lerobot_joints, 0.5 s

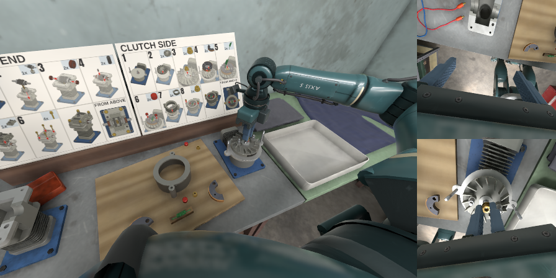R joints 83 64 -83 110 -93 92 -164, 426 -301 937, 0 0 -100, 48 -88 0, 14. L joints 126 78 -90 124 -63 114 -129, 299 330 1127, 0 0 -100, 0 -100 0, 110. Torso joints 380. Base. Camera 105 -30 1311, 66 -27 -70, -37 -93 0
{"right_j1.pos": 82.6, "right_j2.pos": 64.3, "right_j3.pos": -82.7, "right_j4.pos": 109.8, "right_j5.pos": -92.6, "right_j6.pos": 91.7, "right_j7.pos": -163.6, "right_grip.pos": 12, "left_j1.pos": 126.4, "left_j2.pos": 78.4, "left_j3.pos": -90.4, "left_j4.pos": 123.6, "left_j5.pos": -62.8, "left_j6.pos": 114.4, "left_j7.pos": -128.8, "left_grip.pos": 100, "t1.pos": 379.7, "forward.pos": 0.0, "left.pos": 0.0, "turn_left.pos": 0.0}

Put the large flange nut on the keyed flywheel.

{"right_j1.pos": 81.6, "right_j2.pos": 64.0, "right_j3.pos": -83.1, "right_j4.pos": 109.6, "right_j5.pos": -93.5, "right_j6.pos": 90.6, "right_j7.pos": -163.4, "right_grip.pos": 0, "left_j1.pos": 126.4, "left_j2.pos": 78.4, "left_j3.pos": -90.4, "left_j4.pos": 123.6, "left_j5.pos": -62.8, "left_j6.pos": 114.4, "left_j7.pos": -128.8, "left_grip.pos": 100, "t1.pos": 379.7, "forward.pos": 0.0, "left.pos": 0.0, "turn_left.pos": 0.0}
